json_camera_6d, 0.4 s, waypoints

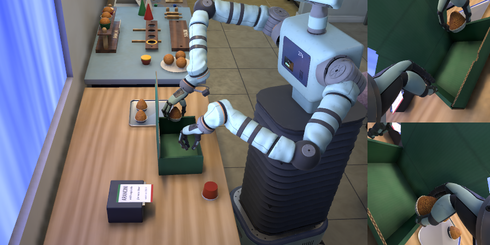R -34 -28 1504, -3 80 60, -92 21 -33, 47, tips 13 9 105, 18 68 105, 3 68 105. L 22 85 1340, -3 80 60, 96 18 -19, 8, tips 13 -27 105, 18 -47 106, 4 -49 106. Base. Camera 989, 4 -80 -60
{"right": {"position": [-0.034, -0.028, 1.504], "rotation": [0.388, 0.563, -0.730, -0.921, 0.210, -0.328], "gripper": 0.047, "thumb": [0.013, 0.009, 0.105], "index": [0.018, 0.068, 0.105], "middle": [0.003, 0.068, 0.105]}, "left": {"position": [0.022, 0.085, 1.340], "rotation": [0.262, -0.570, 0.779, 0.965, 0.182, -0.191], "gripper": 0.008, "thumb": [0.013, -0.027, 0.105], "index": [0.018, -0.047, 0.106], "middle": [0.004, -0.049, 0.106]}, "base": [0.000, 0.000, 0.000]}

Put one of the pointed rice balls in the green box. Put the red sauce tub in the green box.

{"right": {"position": [-0.037, -0.020, 1.495], "rotation": [0.400, 0.560, -0.726, -0.916, 0.218, -0.337], "gripper": 0.032, "thumb": [0.013, 0.013, 0.104], "index": [0.018, 0.065, 0.105], "middle": [0.003, 0.067, 0.105]}, "left": {"position": [0.026, 0.088, 1.338], "rotation": [0.246, -0.609, 0.754, 0.969, 0.177, -0.174], "gripper": 0.022, "thumb": [0.013, -0.020, 0.105], "index": [0.018, -0.059, 0.106], "middle": [0.004, -0.059, 0.106]}, "base": [0.000, 0.000, 0.000]}
